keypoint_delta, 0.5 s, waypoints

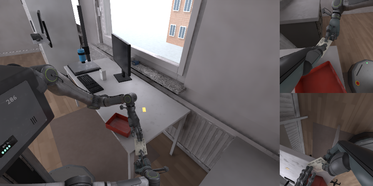R 44 811 471, -29 0 96, 0 100 0, 0, tips 18 48 147, 28 62 149, 7 62 149, -11 47 72, -25 47 64. L -68 772 615, -49 86 -13, -77 -35 53, 35, tips 66 -124 89, 32 -171 115, 5 -183 120, -21 -172 116, -47 -144 104. Camera 812, 2 57 82, 100 -4 0

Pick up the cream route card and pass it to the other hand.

R501474500499485499497494501t501512496i498494497m500495498r499502496l500501498 L475437524514509485507497487t500500500i500500500m501501501r500500500l499498497
